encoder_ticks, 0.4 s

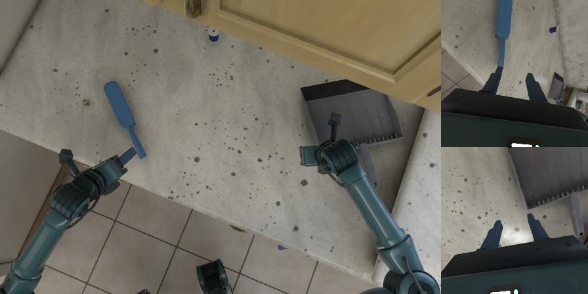R joints 79 94 -77 100 -95 81 25, 392 -539 118, 19 -8 -98, -31 -95 1, 54. L joints 66 11 -56 85 -124 73 65, 569 -75 152, 40 -53 -75, -6 -83 55, 50. Torso joints 333. Camera 323 -230 1149, 17 -8 -98, -39 -92 1
2949,3112,1169,3191,970,2973,2338,54,2802,2169,1407,3017,634,2880,2782,50,333

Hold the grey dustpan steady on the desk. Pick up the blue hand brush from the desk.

2952,3199,1113,3079,984,2879,2108,54,2833,2079,1302,2903,461,2891,2868,50,332
